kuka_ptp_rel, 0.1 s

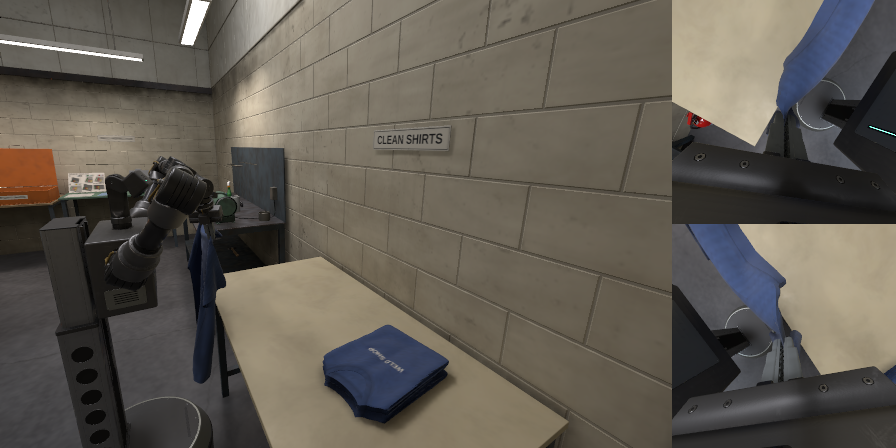R joints 149 38 -91 130 -64 46 -47, 334 -149 388, 16 27 -95, 93 -37 5, 3. L joints 151 39 -95 129 -62 47 -54, 341 153 387, 14 -27 -95, -95 -30 -6, 4. Torso joints 648. Base. Camera 168 -1366 722, 50 83 -24, 86 -51 2

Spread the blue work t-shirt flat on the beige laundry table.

R: PTP_REL {A1 0.18, A2 0.09, A3 0.21, A4 0.24, A5 0.09, A6 0.13, A7 0.33}
R: GRIP(5.3)
L: PTP_REL {A1 0.18, A2 0.06, A3 0.21, A4 0.23, A5 0.09, A6 0.11, A7 0.35}
L: GRIP(5.9)
SET_base({forward 24.5, left 0.0, turn_left -0.07})
